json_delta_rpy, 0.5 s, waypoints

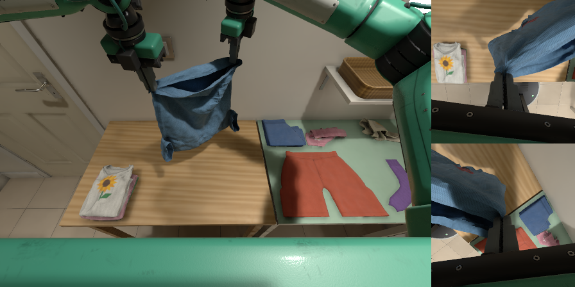R 662 -55 513, 15 1 -99, 89 -43 14, 2. L 521 166 513, 14 -2 -99, -17 -99 -1, 3. Base. Head 0 53. Camera 131 1 782, 60 0 -80, 0 -100 0

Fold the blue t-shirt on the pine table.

{"right": {"position": {"x": -42.3, "y": -2.5, "z": 19.0}, "rotation": {"roll": 3.1, "pitch": 0.2, "yaw": -18.6}, "grip": 0.04}, "left": {"position": {"x": 40.5, "y": 31.2, "z": 18.7}, "rotation": {"roll": 3.9, "pitch": -0.3, "yaw": -18.8}, "grip": 0.01}, "base": {"forward": 0.0, "left": 0.1, "turn_left": 0.0}, "head": {"pan": -0.1, "tilt": 0.0}}
